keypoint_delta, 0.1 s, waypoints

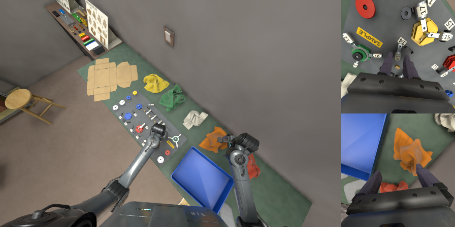R 338 725 62, 0 100 0, 7 0 100, 94. L -70 870 154, 0 100 0, -94 0 34, 31. Base. Camera 928, 0 93 36, 100 0 0

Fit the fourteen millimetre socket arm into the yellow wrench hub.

R500501499500499501499499501 L500521501500500500500500500 B500500500
